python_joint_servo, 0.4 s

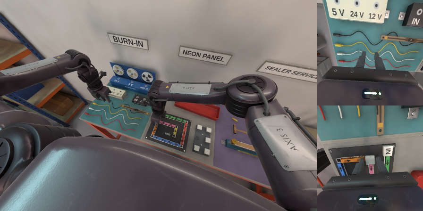R joints 87 -15 -115 74 -65 4 -91, 391 132 856, 0 0 -100, 100 3 0, 38. L joints 106 89 -120 102 -77 -3 -75, 375 479 923, 0 0 -100, 3 -100 0, 26. Torso joints 778. Base. Camera 121 29 1475, 51 19 -84, 35 -94 0
right.servo_j([1.527, -0.254, -2.011, 1.296, -1.139, 0.071, -1.594])
right.gripper.move(0.038)
left.servo_j([1.853, 1.545, -2.088, 1.781, -1.336, -0.045, -1.312])
left.gripper.move(0.026)
torso.move(0.778)
base.move(0.000, 0.000, 0.000)

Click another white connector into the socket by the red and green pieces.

right.servo_j([1.554, -0.242, -1.983, 1.323, -1.165, 0.082, -1.577])
left.servo_j([1.852, 1.544, -2.089, 1.779, -1.334, -0.044, -1.313])
